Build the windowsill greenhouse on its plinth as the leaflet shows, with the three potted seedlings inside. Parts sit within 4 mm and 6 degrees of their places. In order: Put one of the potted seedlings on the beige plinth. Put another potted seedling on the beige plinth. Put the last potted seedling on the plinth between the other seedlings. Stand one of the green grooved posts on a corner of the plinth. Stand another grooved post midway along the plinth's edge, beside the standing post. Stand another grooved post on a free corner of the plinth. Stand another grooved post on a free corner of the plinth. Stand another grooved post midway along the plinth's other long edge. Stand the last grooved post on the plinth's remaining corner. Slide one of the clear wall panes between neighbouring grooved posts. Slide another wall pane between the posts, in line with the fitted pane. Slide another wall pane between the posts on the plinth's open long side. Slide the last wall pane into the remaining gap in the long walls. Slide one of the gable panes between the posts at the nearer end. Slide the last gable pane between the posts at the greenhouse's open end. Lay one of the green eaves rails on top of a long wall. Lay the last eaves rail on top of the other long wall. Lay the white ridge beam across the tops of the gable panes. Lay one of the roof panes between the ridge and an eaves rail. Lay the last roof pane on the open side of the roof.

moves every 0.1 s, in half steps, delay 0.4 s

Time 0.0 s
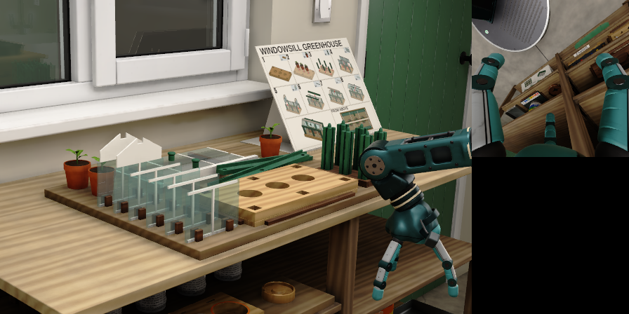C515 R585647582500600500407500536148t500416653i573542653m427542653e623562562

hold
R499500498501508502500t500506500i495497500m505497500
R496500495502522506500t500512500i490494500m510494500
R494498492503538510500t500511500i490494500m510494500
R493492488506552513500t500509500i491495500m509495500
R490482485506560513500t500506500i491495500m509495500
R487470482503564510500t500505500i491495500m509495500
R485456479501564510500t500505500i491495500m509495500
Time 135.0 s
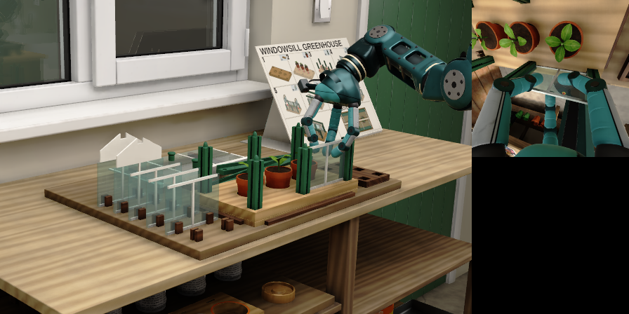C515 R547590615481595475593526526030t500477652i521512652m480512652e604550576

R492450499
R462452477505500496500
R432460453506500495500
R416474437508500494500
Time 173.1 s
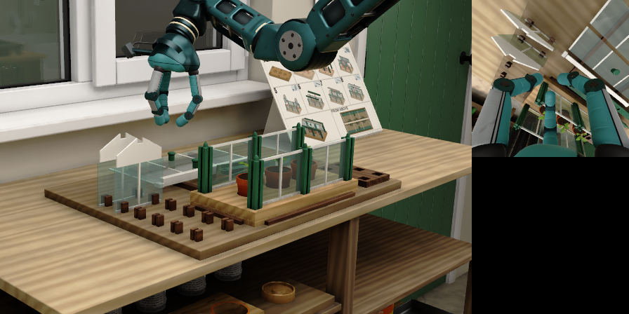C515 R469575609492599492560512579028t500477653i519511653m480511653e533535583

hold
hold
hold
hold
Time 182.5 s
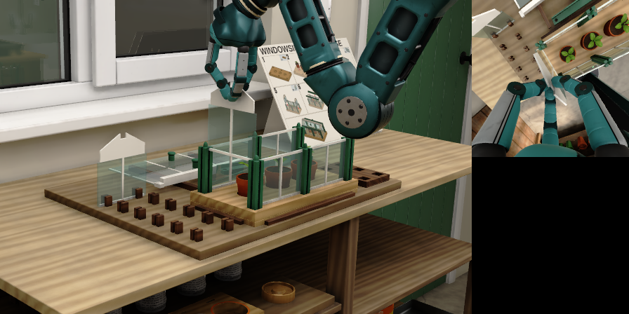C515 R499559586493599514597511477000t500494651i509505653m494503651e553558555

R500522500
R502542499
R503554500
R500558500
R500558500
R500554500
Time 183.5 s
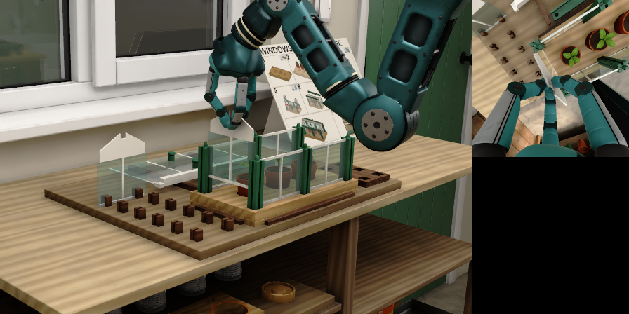C515 R499573586493599514597510477000t500494651i509505653m494503651e563562550

hold
hold
Rt500515490i475485481m522487483
Rt500503496i488493491m508495493
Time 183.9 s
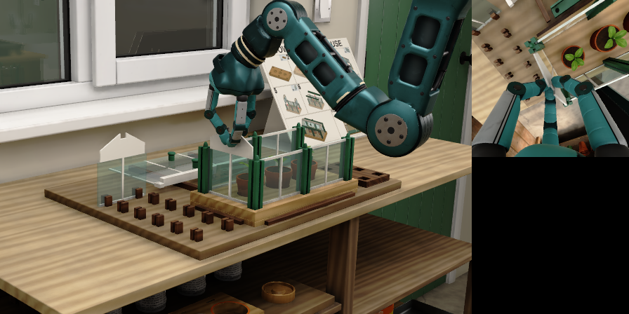C515 R499580586493599515597511477000t500494651i509505653m494503651e567563547

Rt500489500i504502498m492504499
Rt500485501i510506499m486508501
Rt500484502i511506500m485509502
Rt500491502i509505501
Rt500498501i504502501m496502501
hold
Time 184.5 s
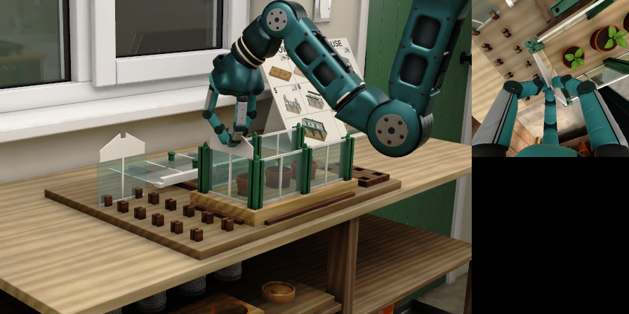C515 R499580586493599515597511477011t500485651i512507651m489506650e567563547

R502490499i499500500m501499500
R502476496
R501464494500498500500
R499458493500494500500
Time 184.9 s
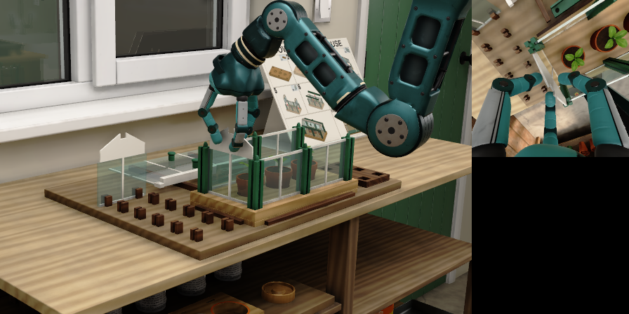C515 R499580586493599515597511477030t500477653i520512652m479512652e567563547

R486454483498482501500
R466450469497468503500
R444456455495456504500
R428468448497446505500
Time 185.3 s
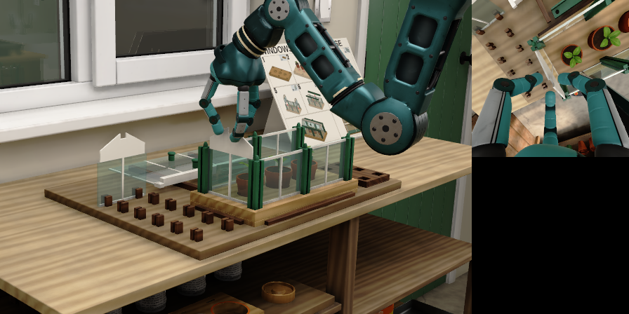C515 R500573585492599515597511479029t500477653i520511652m480511652e564562549

R421482446497440505500
R420490447495438507500
R422494450495438507500
R423498452495438507500
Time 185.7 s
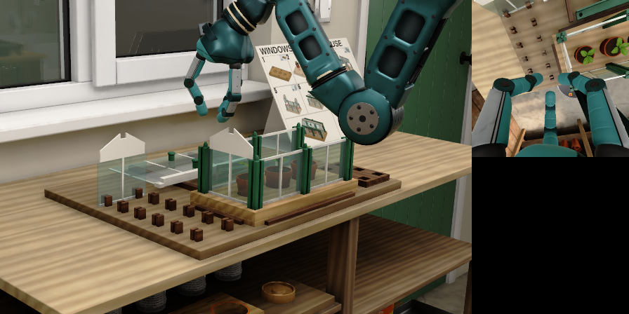C515 R491564577487599510599513504029t500477653i520511652m480511652e556560552

R421500449494438508500
R418502449494440508500
R416502450495442507500
R415502448495448507500
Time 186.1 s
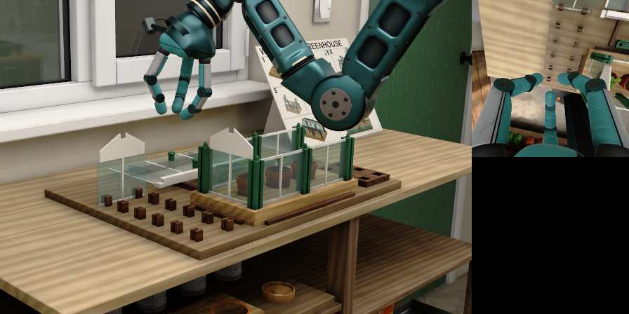C515 R473562566481598500586517548029t500477653i520511652m480511652e545555555

R427502454497458505500
R446502467498472504500
R468502480498484504500
hold
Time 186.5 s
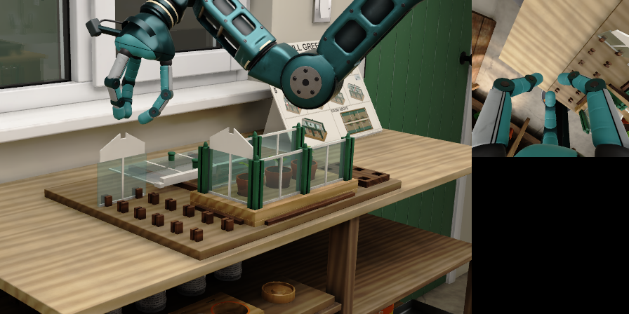C515 R456562554479597487556523580029t500477653i520511652m480511652e532547557

hold
hold
hold
hold
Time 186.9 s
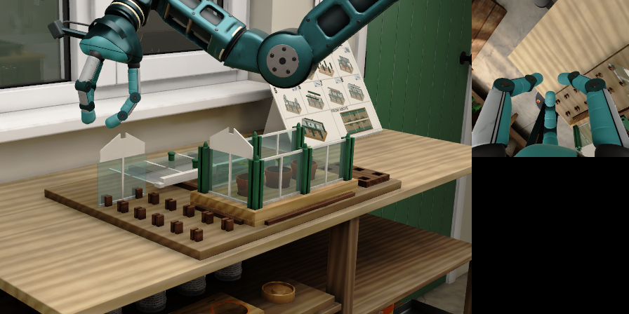C515 R445563547480596482540525588029t500477653i520511652m480511652e522538557

hold
R498500501
R498500501
hold
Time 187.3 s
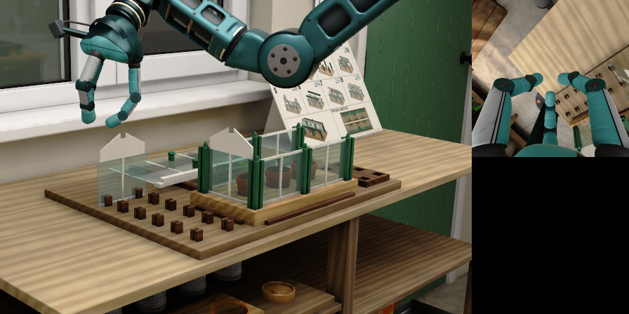C515 R445563547479596481540526588029t500477653i520511652m480511652e522538557

hold
B500500497
B501500486
B502500471
R500500503 B502500455
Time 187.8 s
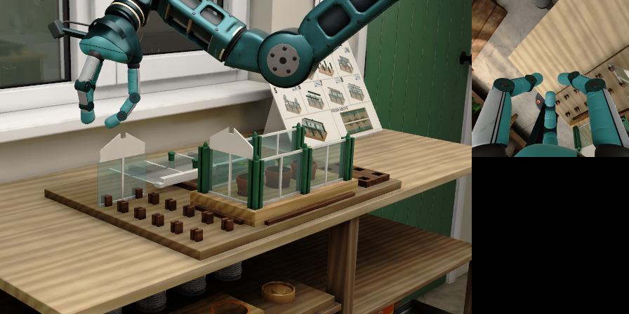C515 R445563548479596481540526588029t500477653i520511652m480511652e522538557

R499500506 B502500444
R502500506 B503500435
R503500503 B504500430
B504500428
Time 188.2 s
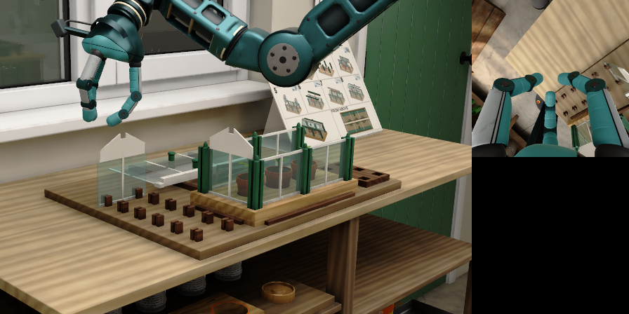C515 R445563553479596483543525587029t500477653i520511652m480511652e523538560

B504500430
B503500435
B503500444
B503500456
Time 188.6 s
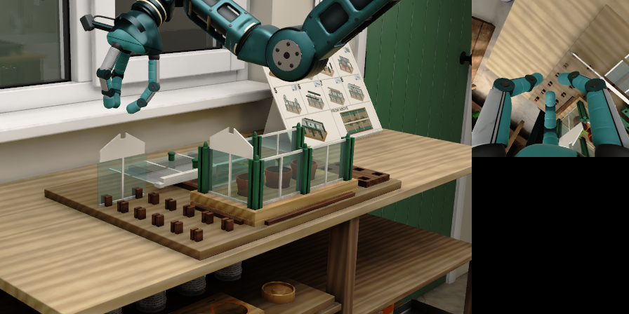C515 R451563584476596487559525577029t500477653i520511652m480511652e528538575

B502500469
R497500497 B501500484
R496500495
hold
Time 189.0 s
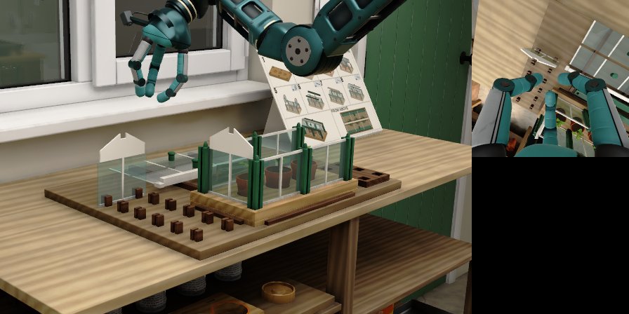C515 R463563615473596492574526563029t500477653i520511652m480511652e537538591

hold
hold
hold
hold
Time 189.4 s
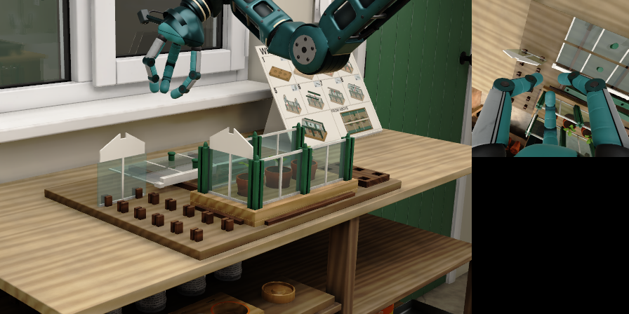C515 R466563621473596493576526559029t500477653i520511652m480511652e538538593

R500504500
R500518500e500518500
R500534500e500536500
R500548500e500546500
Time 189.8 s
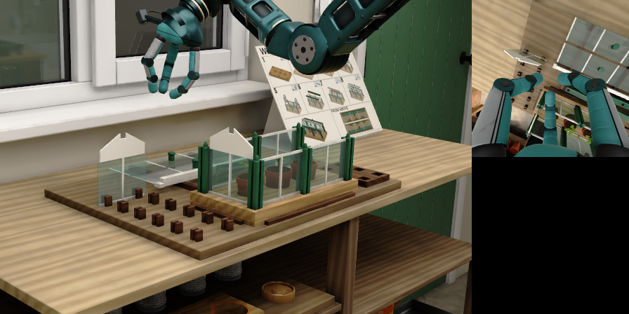C515 R466563620473596493576526560029t500477653i520511652m480511652e538538593

R500552500e502546499
R500548500e502544499
R500542500e500542500
R500542500e500542500
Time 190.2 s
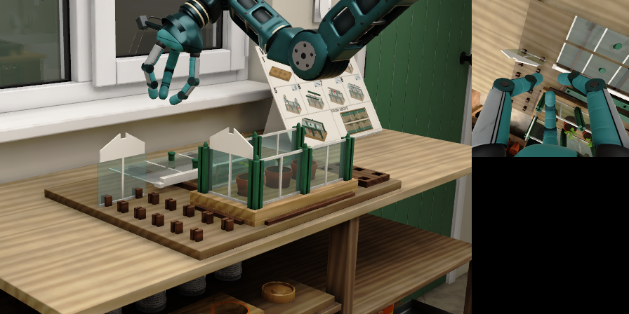C515 R466567620473596493576525560029t500477653i520511652m480511652e538542593

R500536500e498540501
R500522500e497532503
hold
hold
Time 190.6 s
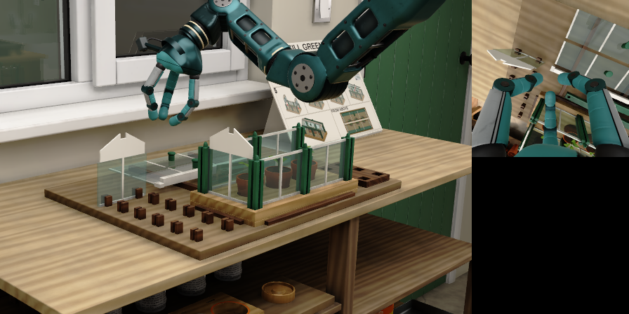C515 R466578620473596493576526560029t500477653i520511652m480511652e538552592

hold
hold
hold
R492494491500492500500
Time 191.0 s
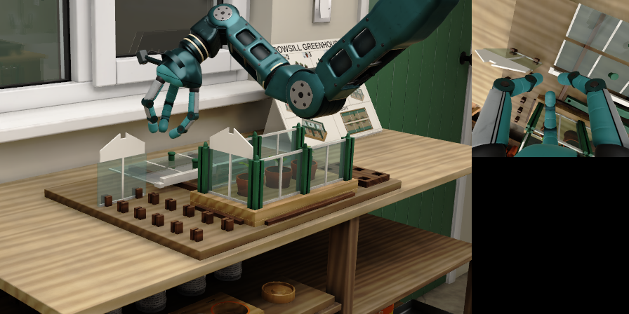C515 R466583621473596493576525560029t500477653i520511652m480511652e538558593

R483486480500482503500
R475480474500474503500
R474478472500468503500
R474478472499464506500
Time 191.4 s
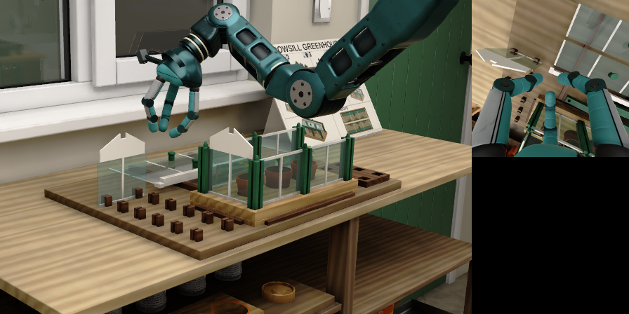C515 R466583620473596493576526560029t500477653i520511652m480511652e538558593

R477480472499462506500
R475482474500464503500
R474486472500464503500
R473492471498464504500
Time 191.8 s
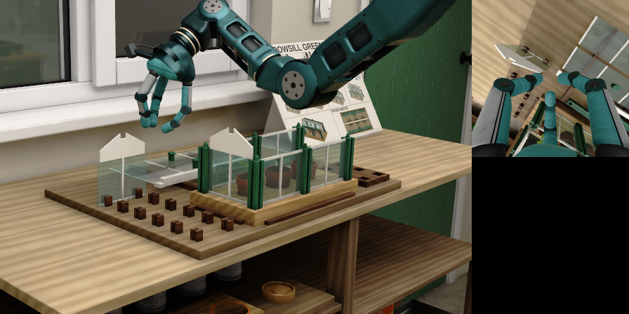C515 R460578614473595487561527574029t500477653i520511652m480511652e532552594

R473498471499466506500
R477510475500474503500
R486518483501482502500
R494512492501490502500
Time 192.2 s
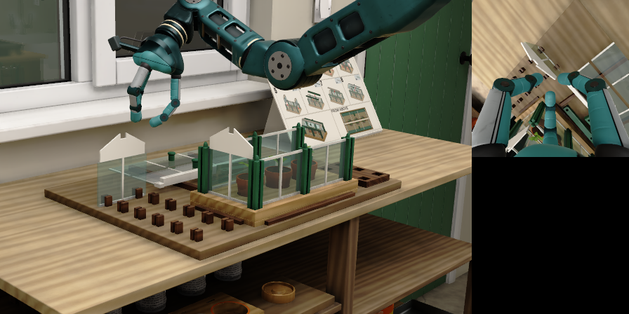C515 R456575609474595481540529587029t500477653i520511652m480511652e526545595

hold
hold
hold
hold
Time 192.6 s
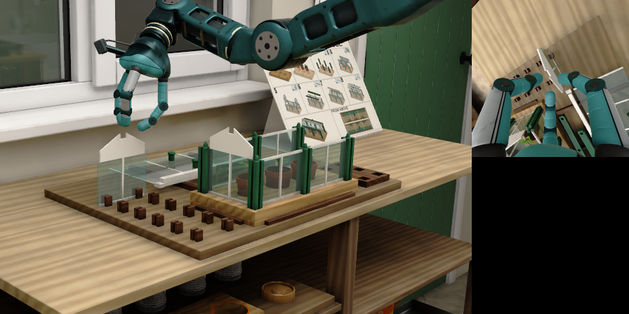C515 R451577604477594476521529593029t500477653i520511652m480511652e521537595

R499514496501500502500
R497528490503500503500
R495534488503502503500
R492534491
R494528492
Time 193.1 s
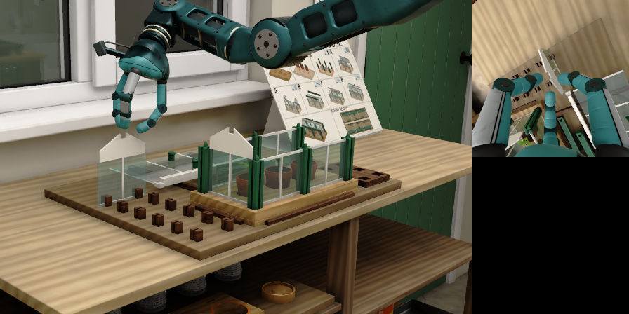C515 R451577603477594475520529594029t500477653i520511652m480511652e521536595

R495520494
hold
hold
R500500500
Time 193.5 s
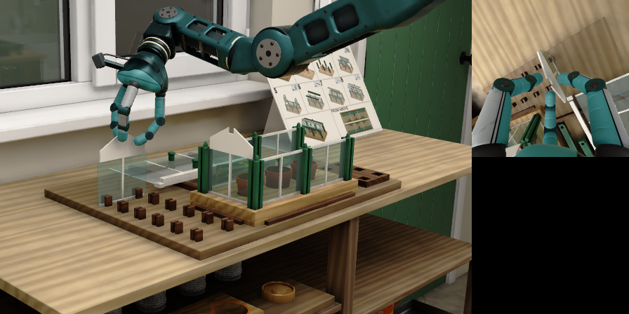C515 R450584601475594477520528594029t500477653i520511652m480511652e521540593

hold
Rt500503500i498499500m502499500
Rt500506500i496498500m504498500
hold
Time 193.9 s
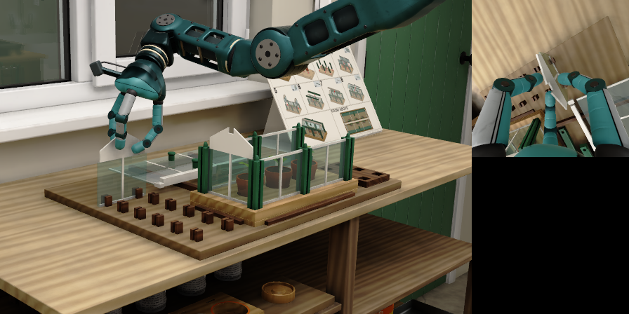C515 R449587600475594477520528594029t500477653i520511652m480511652e521540592

Rt500506500i496498500m504498500
Rt500506500i496498500m504498500
Rt500506500i496498500m504498500
Rt500506500i496498500m504497500
Rt500506500i496498500m504497500
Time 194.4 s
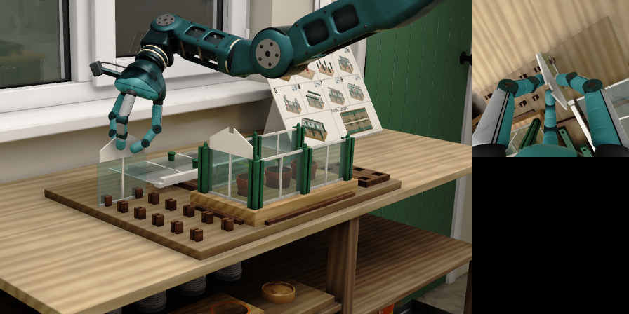C515 R449587600475594477520528594020t500483653i516509652m483510652e521540592

Rt500506500i496498500m504497500
Ri498499500m505497500
Ri500500499m505497500
Rt500503499m505497500
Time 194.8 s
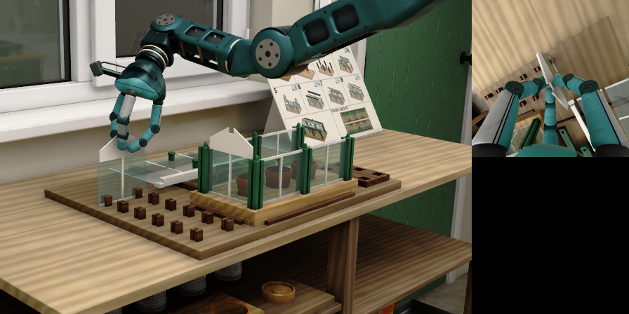C515 R449587600475594477520528594008t500491653i512507652m488507653e521540592

Rt500506497i493496497m506497497
Rt500514492i483490491m515491489
Rt500521487i475485483m523486481
Rt500523485i474485480m525485479
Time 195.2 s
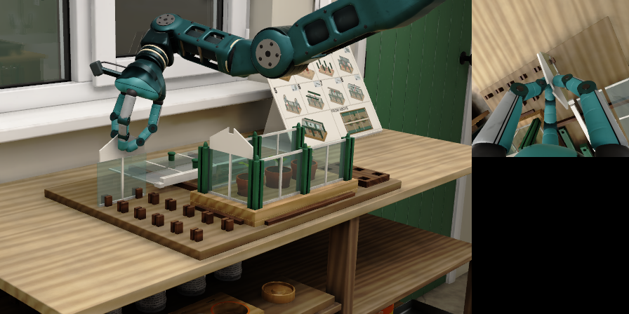C515 R449587600475594477520528594004t500493654i512507653m492505653e521540592

Ri474485481
hold
hold
hold
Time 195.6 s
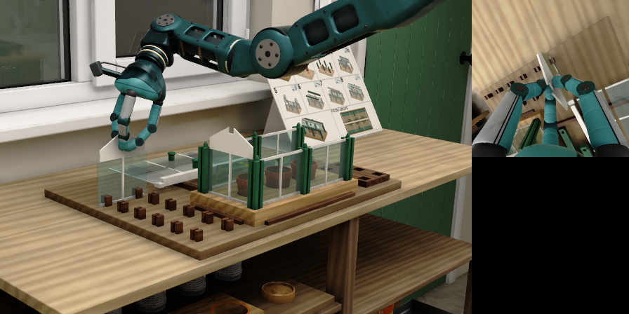C515 R449587600475594477520528594000t500494653i510506652m494504652e521540592

hold
R500498500
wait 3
R500482500
R503466500
R511454504500506500500
R525454508500514500500
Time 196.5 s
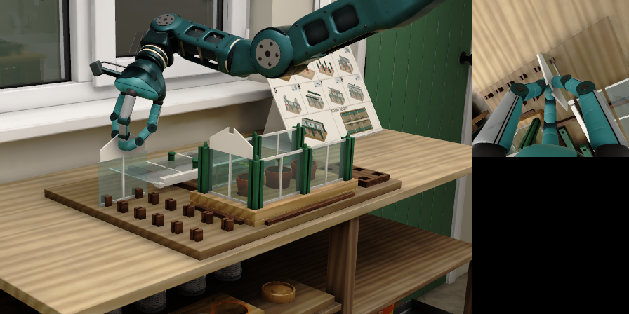C515 R449587600475594477520528594000t500495653i509505652m494503652e521540592

R549468519498524501500
R571486526498532501500
R578498528499536498500
R576504525499536498500
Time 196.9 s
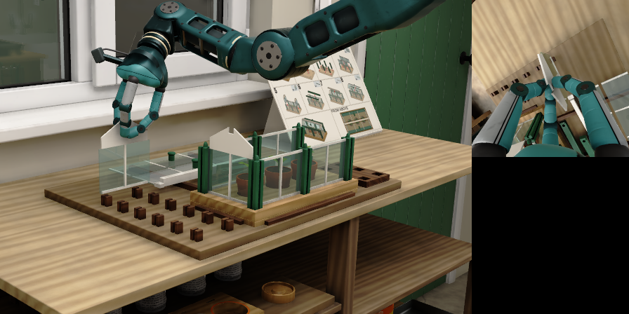C515 R451578601474594479524528593000t500495653i509505652m494503652e523543592

R576510525500536500500
R576514525500534500500
R563512523499526498500
R548510517499516498500
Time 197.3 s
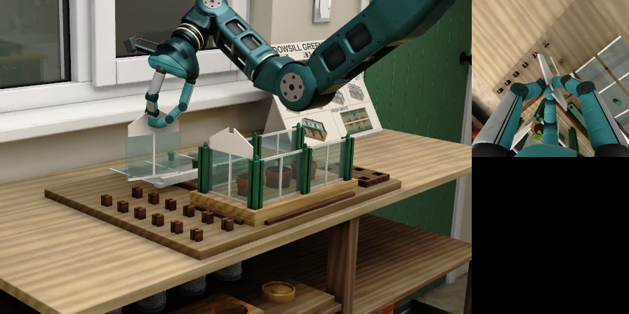C515 R465576607469594484544529585000t500495653i509505652m494503652e533555592

R526506509500508500500
hold
hold
hold
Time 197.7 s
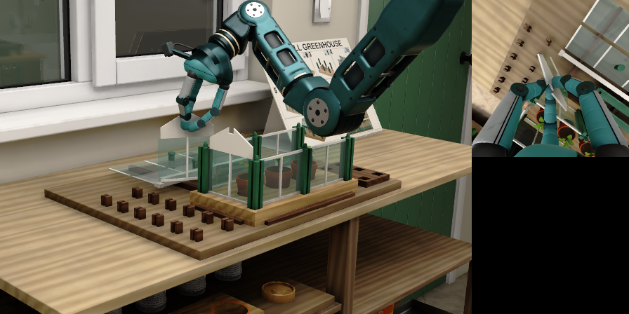C515 R481579612466594491563529572000t500495653i509505652m494503652e548567589

R500498500
R500490500e498490501
R500474500e500474500
R500460500e500460500
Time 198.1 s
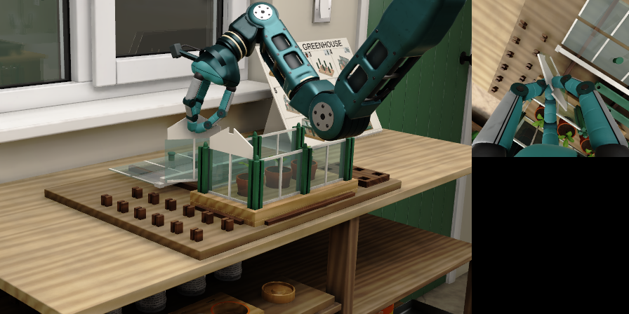C515 R482580612466594492564529571000t500495653i509505652m494503652e549567589

R500450500e498454501
R500446500e497454503
R500452500e498456501
R500458500e500458500
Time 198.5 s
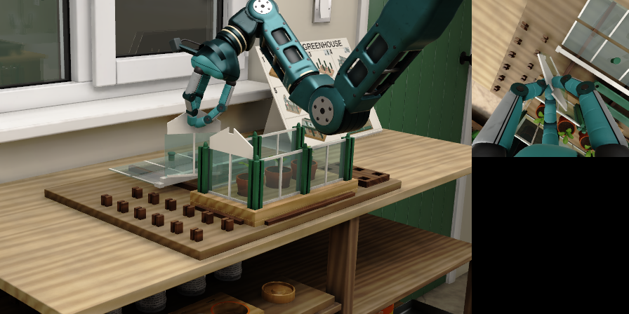C515 R482576613466594492564529571000t500495653i509505652m494503652e548565589

R500460500e502460499
R500468500e503462497
R502484499e505476496
hold
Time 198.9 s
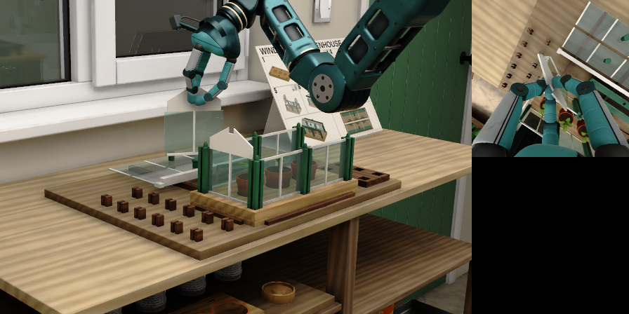C515 R482564613466594492564529571000t500495653i509505652m494503652e548553589

R500500500
hold
hold
R518486506500508500500
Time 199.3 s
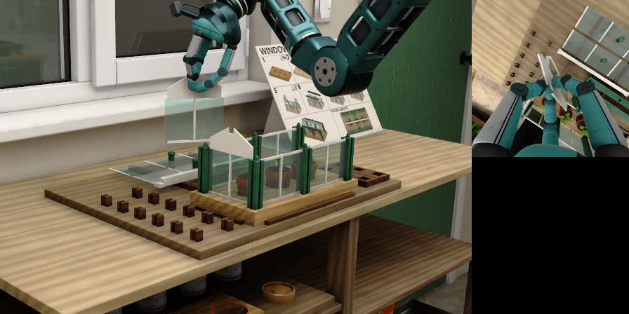C515 R482560612466594492564529572000t500495653i509505652m494503652e549547589

R540474514498516501500
R562466524497524500500
R577464532497530500500
R579468533497534500500
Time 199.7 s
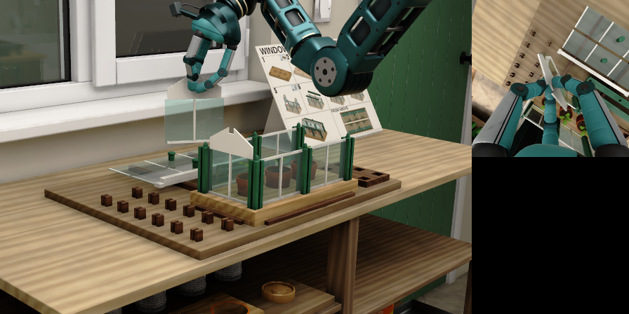C515 R482559613466594492564529571000t500495653i509505652m494503652e549547589

R577476532497536500500
R572482531497536500500
R570486528500536500500
R570488528500536500500
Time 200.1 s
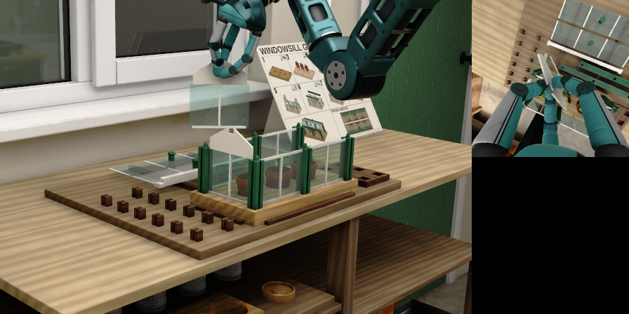C515 R498551619464593498578531554000t500495653i509505652m494503652e557550591

R573490528499536498500
R571494526499536498500
R573498525500536497500
R576500525500534497500
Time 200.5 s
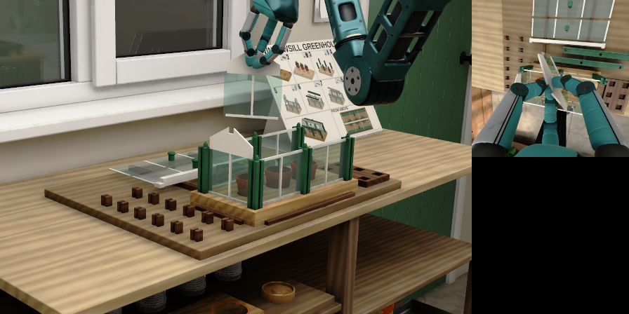C515 R512548625464593506589532533000t500495653i509505652m494503652e563552591

R577504524500534497500
R579516523500534497500
R578524521502532499500
R556532514502524499500
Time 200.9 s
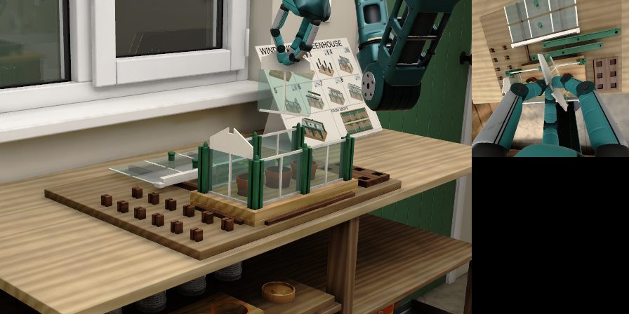C515 R530547632469594516595531505000t500495653i509505652m494503652e573554590

R531534506500516497500
R511524501500508497500
hold
hold
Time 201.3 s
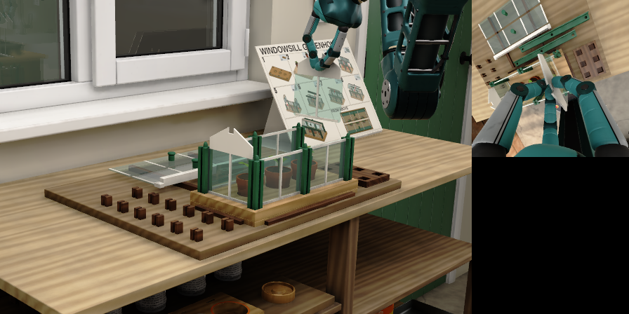C515 R545551636473594522594531485000t500495653i509505652m494503652e579557586

hold
R500500500501496502500
R500502500501494504500
R500506500
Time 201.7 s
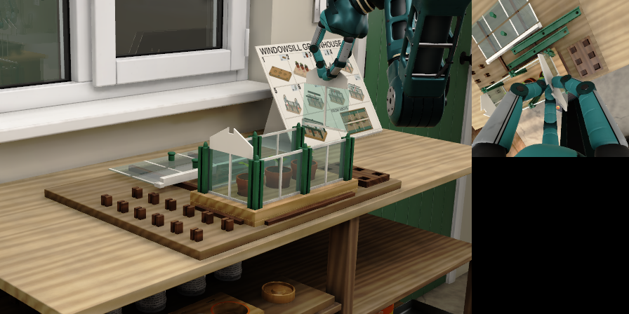C515 R547555637475594523593529480000t500495653i509505652m494503652e581559580

R497508500
R497508500
R500506500
R502506499
